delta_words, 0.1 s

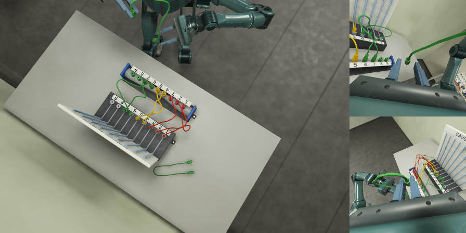R -142 652 431, 55 61 -57, -72 1 -69, 13. L -58 874 457, -94 28 -21, -32 -45 83, 34. Base. Camera 1187, 0 99 13, 100 0 0

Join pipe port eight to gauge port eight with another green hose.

R right 0 close 13 L left 13 down 3 near 3 B500500500
